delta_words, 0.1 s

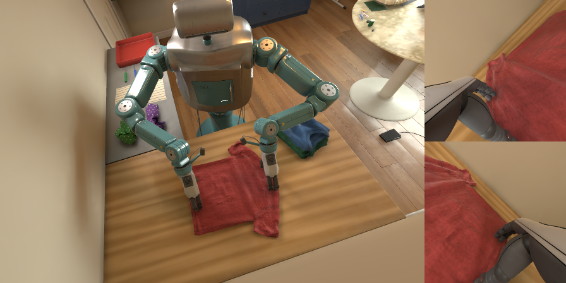R -157 802 271, 0 100 -1, 22 -1 -98, 89, tips 15 -5 124, 21 99 125, 4 99 125. L 133 802 338, 0 100 0, -22 1 98, 88, tips 15 4 125, 21 -99 125, 4 -98 125. Base. Camera 818, -10 83 55, 99 12 0

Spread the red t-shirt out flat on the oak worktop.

R left 10 down 2 near 1 tipaway 0 close 1t500500500i500500500m500499500 L down 1 tipaway 0 close 1t501500500i500500500m499499501 B500500500
